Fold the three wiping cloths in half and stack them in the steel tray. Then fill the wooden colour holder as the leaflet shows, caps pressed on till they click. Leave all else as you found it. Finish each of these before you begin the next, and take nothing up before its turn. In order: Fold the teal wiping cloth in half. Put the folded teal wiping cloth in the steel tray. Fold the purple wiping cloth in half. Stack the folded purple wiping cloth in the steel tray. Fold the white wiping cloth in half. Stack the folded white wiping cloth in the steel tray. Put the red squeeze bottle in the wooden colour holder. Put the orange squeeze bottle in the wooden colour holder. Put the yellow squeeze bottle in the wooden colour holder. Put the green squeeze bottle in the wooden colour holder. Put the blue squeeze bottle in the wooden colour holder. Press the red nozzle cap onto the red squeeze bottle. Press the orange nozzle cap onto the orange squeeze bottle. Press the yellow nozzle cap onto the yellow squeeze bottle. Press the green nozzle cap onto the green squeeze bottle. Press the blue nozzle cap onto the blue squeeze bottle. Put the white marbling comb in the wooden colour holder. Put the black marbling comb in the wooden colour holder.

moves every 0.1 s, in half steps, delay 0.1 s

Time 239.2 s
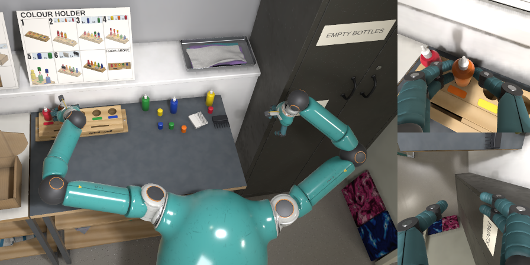C556 R616825482495597525482474595053t500464645i512534647m488534647e677806439 L402857506458564564584501554027t500522645i512478646m488478646e422812395

L500510500
L500510500
L500510500e497508499
L500510500
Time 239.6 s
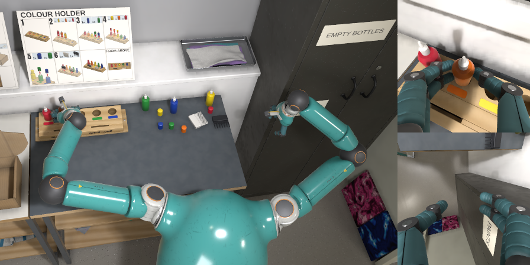C556 R616825482495597525482474595053t500464645i512534647m488534647e677806439 L402860506458564565584501554027t500522645i512478646m488478646e422812395

L500508500
hold
L500504500
hold
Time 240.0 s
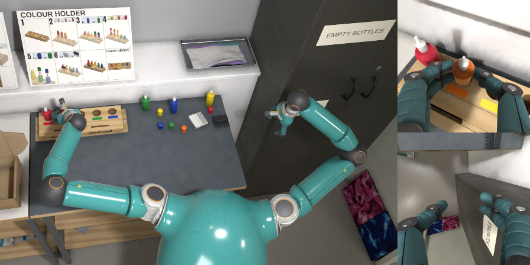C556 R616825482495597525482474595053t500464645i512534647m488534647e677806439 L402861506458564565584501554027t500522645i512478646m488478646e422813395

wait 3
Lt500492498i500506499m500507498
Lt500497499i500502499m500502499
Lt500501500i500499500m500499500
Lt500502500i500498500m500498500
Lt500503500i500497500m500497500
Lt500504500i500496500m500496500
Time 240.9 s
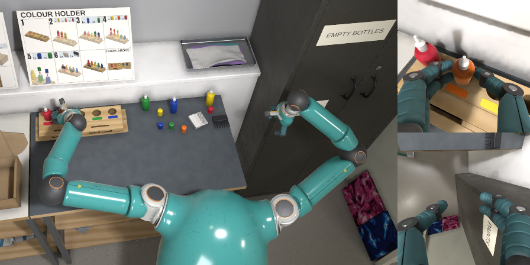C556 R616825482495597525482474595053t500464645i512534647m488534647e677806439 L402862506458564565584501554030t500524645i512476646m488476646e422813395

Lt500506500i500495500m500495500
Lm500496500
hold
hold
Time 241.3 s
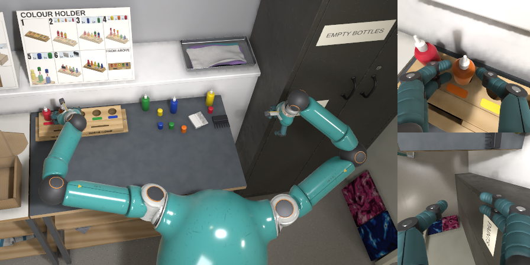C556 R616825482495597525482474595053t500464645i512534647m488534647e677806439 L402862506458564564584501554041t500530645i512472646m488471646e422813395

Lt500501500i500499500
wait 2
L504488492i500499500m500499500
L510476486t500502500i500498500m500498500
L515460478
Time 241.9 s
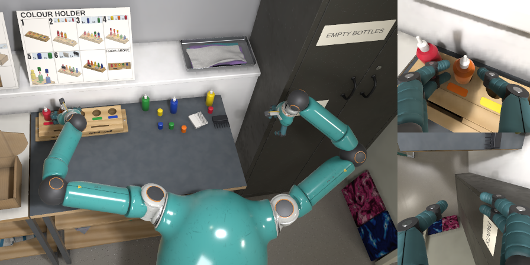C556 R616825482495597525482474595053t500464645i512534647m488534647e677806439 L402860505458564564584501554044t500531645i512470646m488470646e422813395

L522452473m500498500
L539452478500504500500
L555458487500506500500
L571474498499508498500
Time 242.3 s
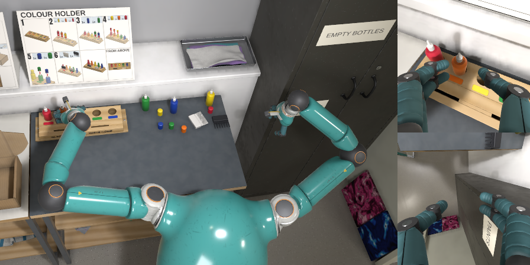C556 R616825482495597525482474595053t500464645i512534647m488534647e677806439 L409850500459564565585501553047t500533645i512469646m488468646e423812389

L584486509499512498500e496506518
L587490514500512500500e495506527
L590488515500512500500e495506534
L589490513500512500500
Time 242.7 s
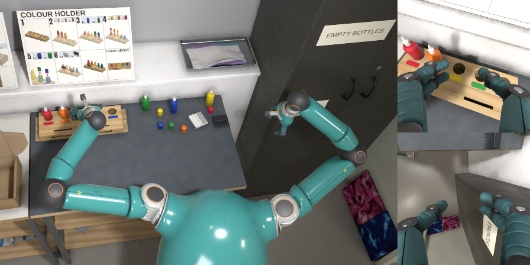C556 R616825482495597525482474595053t500464645i512534647m488534647e677806439 L427847502464564568589501546047t500533645i512469646m488468646e423812392

L587490514500512500500
L587490514499512498500
L590490515499512498500
L588492516500512500500
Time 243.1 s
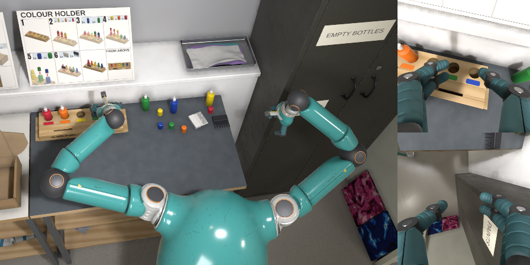C556 R616825482495597525482474595053t500464645i512534647m488534647e677806439 L447844505471564571593500538047t500533645i512469646m488468646e422813401

L588492516500512500500
L586492516500512500500
L587494518500512500500
L587498518500512500500
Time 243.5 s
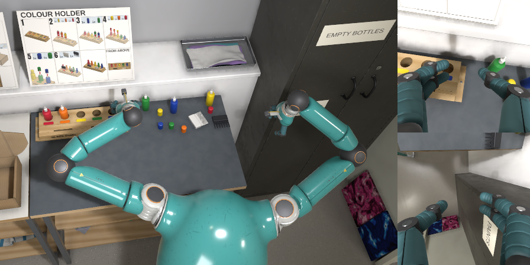C556 R616825482495597525482474595053t500464645i512534647m488534647e677806439 L466843509477564573596500529047t500533645i512469646m488468646e423815416

L589498518500512500500e528504579
L588498520498512501500
L588498520500512500500
L586502521500512500500
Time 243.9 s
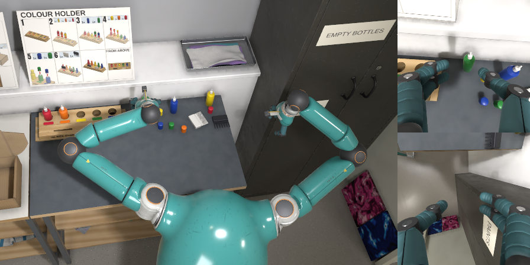C556 R616825482495597525482474595053t500464645i512534647m488534647e677806439 L486842514484564575598500521047t500533645i512469646m488468646e429816434

L586500521500510500500
L588500522500510500500e552504571
L586500523501512502500e556498563
L586500521501512502500
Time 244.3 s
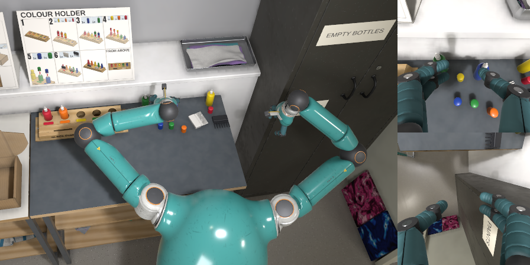C556 R616825482495597525482474595053t500464645i512534647m488534647e677806439 L505843519490565576599500513047t500533645i512469646m488468646e440818451

L586502521502512499500
L586504523500512500500
L584506523500512500500
L583514524502512499500
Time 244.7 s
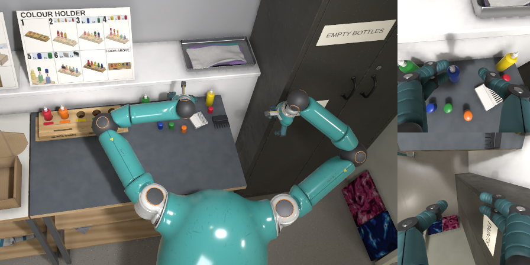C556 R616825482495597525482474595053t500464645i512534647m488534647e677806439 L525843524497565576600501504047t500533645i512469646m488468646e454819463

L579522525502514499500e554510532
L576532529500516500500e548514528
L571534528500516500500e545518525
L564536526500514500500
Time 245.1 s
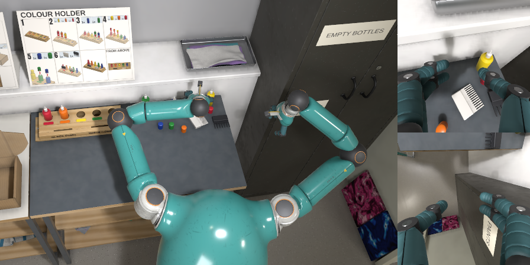C556 R616825482495597525482474595053t500464645i512534647m488534647e677806439 L542849530505565576600501493047t500533645i512469646m488468646e466821471

L557532523501512497500
L542522517501510497500
L529516511500508500500
L515508505
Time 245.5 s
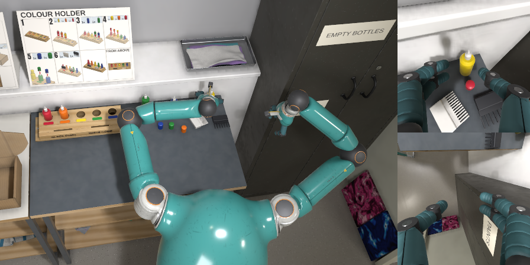C556 R616825482495597525482474595053t500464645i512534647m488534647e677806439 L553855535512564576599500485047t500533645i512469646m488468646e474825475

hold
hold
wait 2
L501504504
L500506506t500499500m500501500
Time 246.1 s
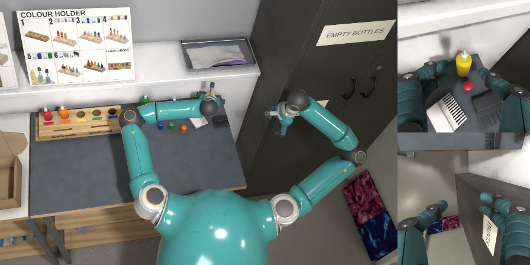C556 R616825482495597525482474595053t500464645i512534647m488534647e677806439 L554855535512564576599500484047t500533645i512469646m488468646e476826476

L501510510
L502514512
L503518516t500496500i500503500m500503500
L504518518502500499500t500499500i500500501m500500501
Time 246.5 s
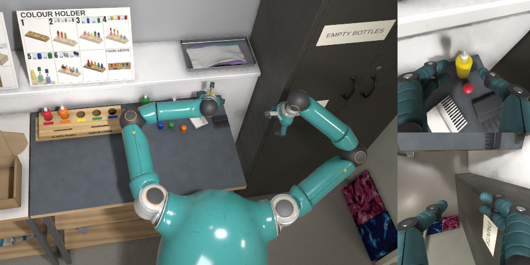C556 R616825482495597525482474595053t500464645i512534647m488534647e677806439 L555857537512564575599500484046t500532645i512469646m488469646e476827476

L504518518t500496500i500503500m500503500
L504518518t500499500i500501500m500501500
L503518516t500501500
L503514514
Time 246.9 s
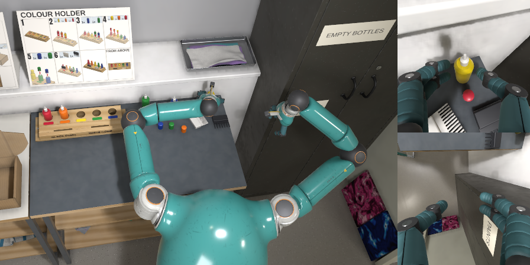C556 R616825482495597525482474595053t500464645i512534647m488534647e677806439 L555861541512564576599500484041t500529645i512471647m488471647e478830477

L501510510t500501500
L502508506
L501504504
hold
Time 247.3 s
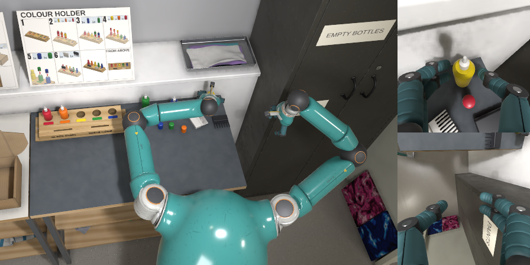C556 R616825482495597525482474595053t500464645i512534647m488534647e677806439 L556864544512564576599500484043t500530645i512471647m488471647e479831477

hold
hold
Lt500492500i500509500m500509500
Lt500498500i500501500m500502500
Lt500495499i500504499m500504499
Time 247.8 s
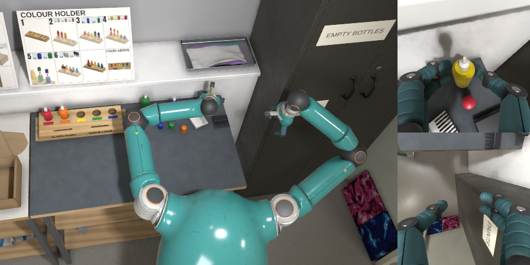C556 R616825482495597525482474595053t500464645i512534647m488534647e677806439 L556864544512564576599500484035t500527646i512474647m488474647e479831477

Lt500495500i500505500m500505500
Lt500495500i500505500m500505500
Lt500501500i500504500m500501500
Lt500498499i500501499m500502499
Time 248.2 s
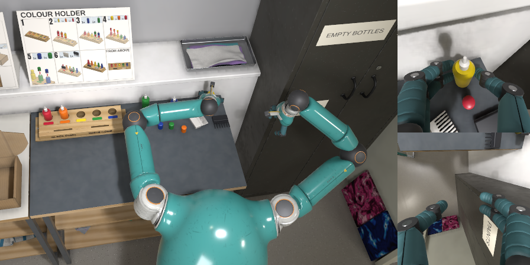C556 R616825482495597525482474595053t500464645i512534647m488534647e677806439 L556864544512564576599500484030t500524646i512478647m488477647e479831477

Lt500493498i500503499m500505499
Lt500488497i500506498m500507498
Lt500488497i500507498m500508498
Li500508498m500509498
hold
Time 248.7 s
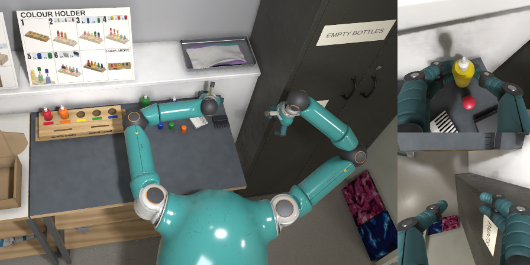C556 R616825482495597525482474595053t500464645i512534647m488534647e677806439 L556864544512564576599500484027t500522645i512478646m488477647e479831477

hold
L501488496m500509497
L502472493
L502452489
L502438482
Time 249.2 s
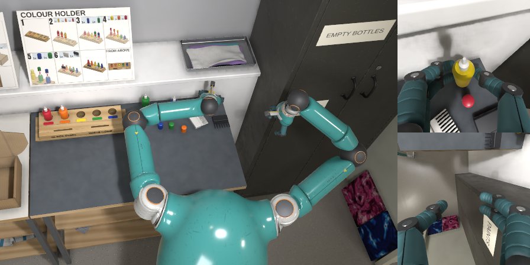C556 R616825482495597525482474595053t500464645i512534647m488534647e677806439 L556861543512564576599500484027t500522645i512478646m488478647e479830477

L498428477500498500500
L490426476500496500500
L467436478500490500500
L443450482500486500500e469466483
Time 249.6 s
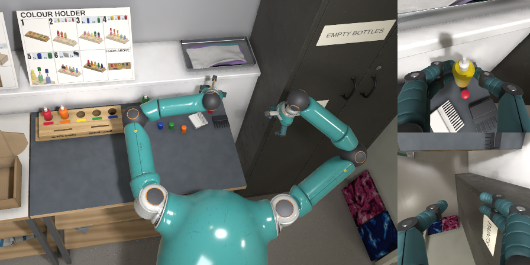C556 R616825482495597525482474595053t500464645i512534647m488534647e677806439 L555847539511564576599500485027t500522645i512478646m488478646e479822476

L429460485498482501500e459472480
L423462485498480501500e459474478
L420468483500480500500
L418474484500482500500
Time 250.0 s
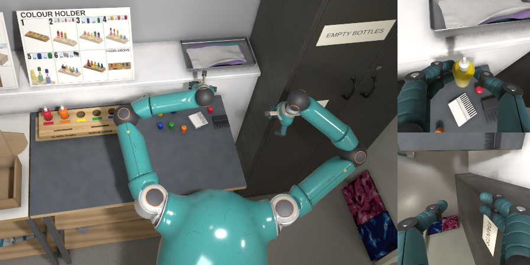C556 R616825482495597525482474595053t500464645i512534647m488534647e677806439 L541837535502564577600500498027t500522645i512478646m488478646e470816472

L416482485500484500500
L416488483500486500500
L413494482498488501500
L413498482498488501500
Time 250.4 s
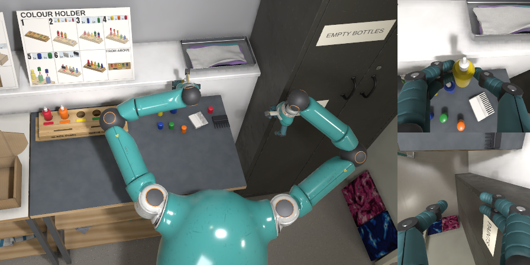C556 R616825482495597525482474595053t500464645i512534647m488534647e677806439 L522833530493564577599500510027t500522645i512478646m488478646e458814465

L414500484500488500500
L414502484500490500500
L413502482500490500500
L411500482500490500500
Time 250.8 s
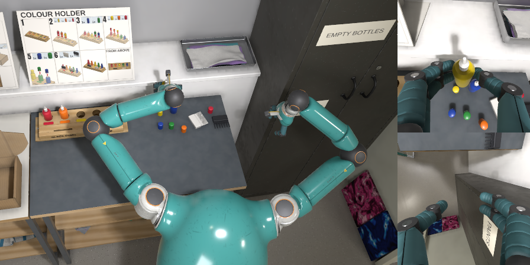C556 R616825482495597525482474595053t500464645i512534647m488534647e677806439 L503833526486564575598500518027t500522645i512478646m488478646e445815456

L414502484498488501500e452496441
L414504484498488501500e455496437
L414506484500490500500e458498434
L414508484500490500500
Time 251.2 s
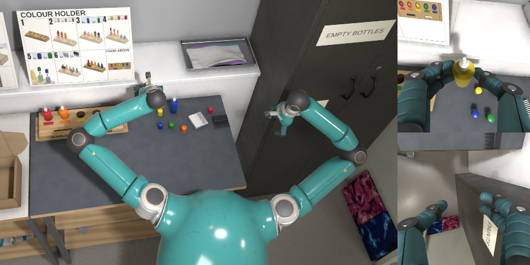C556 R616825482495597525482474595053t500464645i512534647m488534647e677806439 L483833522480564574596500527027t500522645i512478646m488478646e434815442

L414510484500488500500
L414512484500488500500
L412514484500488500500
L414516485500488500500
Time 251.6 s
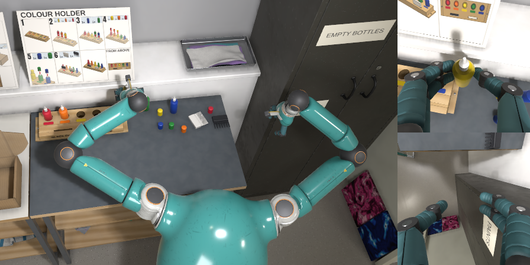C556 R616825482495597525482474595053t500464645i512534647m488534647e677806439 L464835518473564572594500534027t500522645i512478646m488478646e427815427

L414518485500488500500
L413520486500488500500
L413520486500488500500
L414518485502490499500
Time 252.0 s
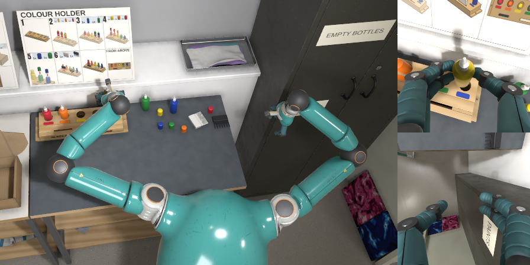C556 R616825482495597525482474595053t500464645i512534647m488534647e677806439 L445839514467564569590500543027t500522645i512478646m488478646e423815414

L414518484503490501500
L416522485501488502500e497500461
L435532489500492500500e496504472
L452540491
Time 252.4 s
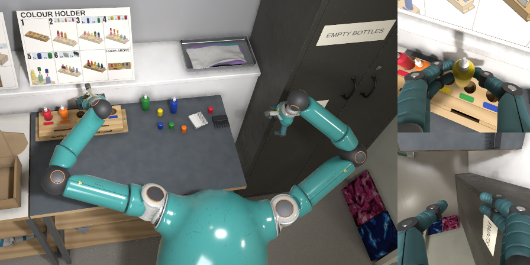C556 R616825482495597525482474595053t500464645i512534647m488534647e677806439 L426843511461563567587501550027t500522645i512478646m488478646e422813403

L466536493500498500500
L479528495
L490516497
hold
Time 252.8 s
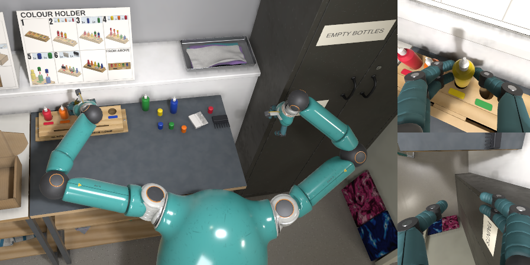C556 R616825482495597525482474595053t500464645i512534647m488534647e677806439 L418851509460564566586500551027t500522645i512478646m488478646e422813399

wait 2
L501502502
L501504502
L500506500498500501500
L502506499
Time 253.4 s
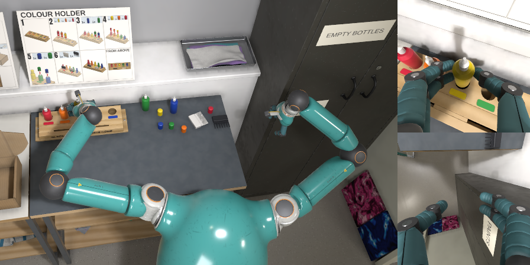C556 R616825482495597525482474595053t500464645i512534647m488534647e677806439 L417852509460563566586500551027t500522645i512478646m488478646e422813399

L502508499
L502510499
L500512500
L500512500
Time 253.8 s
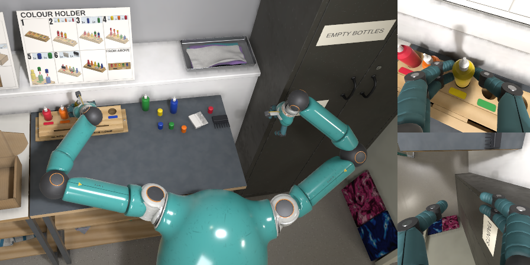C556 R616825482495597525482474595053t500464645i512534647m488534647e677806439 L418854509460564566586501551027t500522645i512478646m488478646e422813400

L500510500
L500508500
L500510500
L500510500
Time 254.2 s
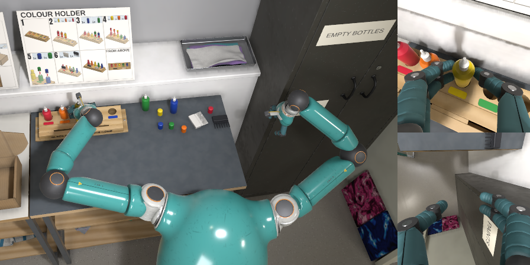C556 R616825482495597525482474595053t500464645i512534647m488534647e677806439 L418856509460564566586501551027t500522645i512478646m488478646e422813400

L500510500
L499512498
L499512498
L500510500
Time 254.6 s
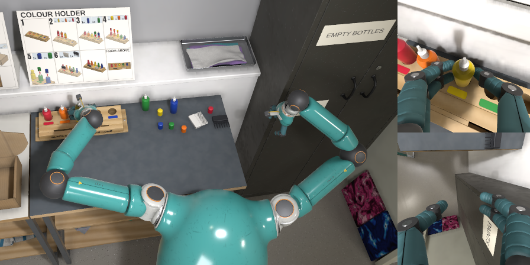C556 R616825482495597525482474595053t500464645i512534647m488534647e677806439 L418859509460564566586501551027t500522645i512478646m488478646e422813400

L500508500
L500508500
L500506500
L502504499
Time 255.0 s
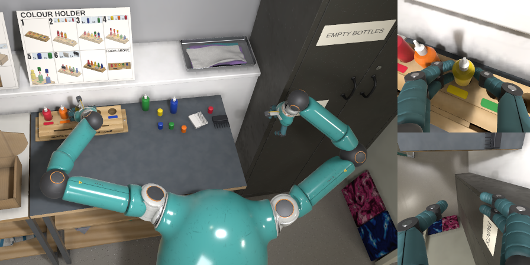C556 R616825482495597525482474595053t500464645i512534647m488534647e677806439 L418861509460564566586501551027t500522645i512478646m488478646e422813400

hold
L500500500
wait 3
Lt500492497i500505498m500506498
Lt500497499i500502499m500502499
Lt500501500i500499500m500499500
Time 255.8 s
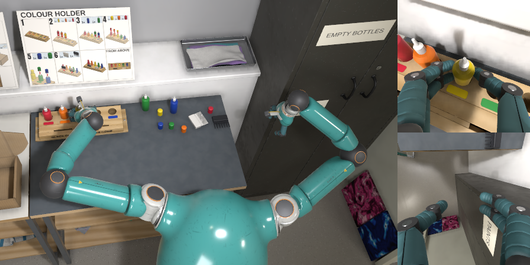C556 R616825482495597525482474595053t500464645i512534647m488534647e677806439 L418862509460564566586501551028t500523645i512478646m488478646e422813401

Lt500502500i500498500m500498500
Lt500503500i500497500m500497500
Lt500504500i500496500m500496500
Lt500506500i500494500m500495500
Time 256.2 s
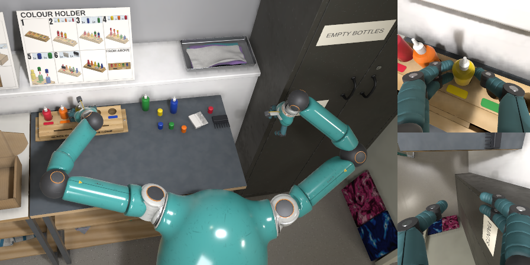C556 R616825482495597525482474595053t500464645i512534647m488534647e677806439 L418861509460564566586501551033t500526646i512476646m488475646e422813401

hold
hold
hold
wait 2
L504490492i500499500m500499500
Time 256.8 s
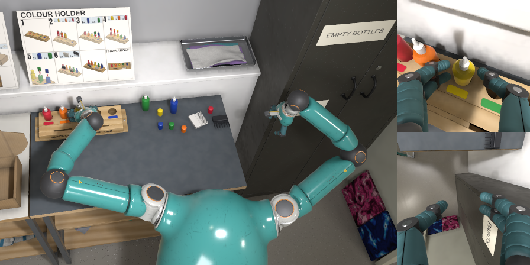C556 R616825482495597525482474595053t500464645i512534647m488534647e677806439 L418861509460564566586501551043t500531646i512470646m488471647e422813401

L508476487t500502500i500498500m500498500
L514460478
L522450473m500498500
L539454478500506500500
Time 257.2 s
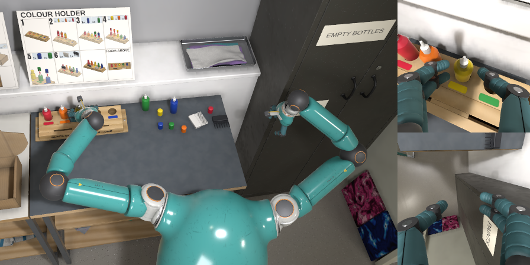C556 R616825482495597525482474595053t500464645i512534647m488534647e677806439 L419857506460564566586501551046t500532646i512469646m488469647e422812398

L555468487500510500500e499506496
L570486501500512500500
L583500513499516498500
L589506518499518498500
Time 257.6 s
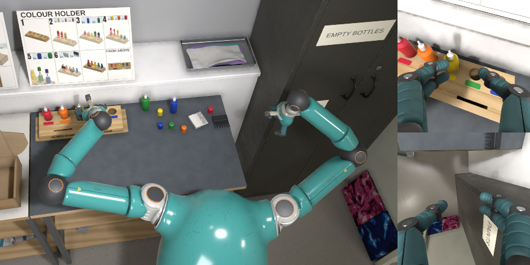C556 R616825482495597525482474595053t500464645i512534647m488534647e677806439 L431849504464564568589501546047t500533646i512469646m488468647e422813396

L589506518500518500500
L587508518500516500500
L586508521499516498500
L585508525499516498500
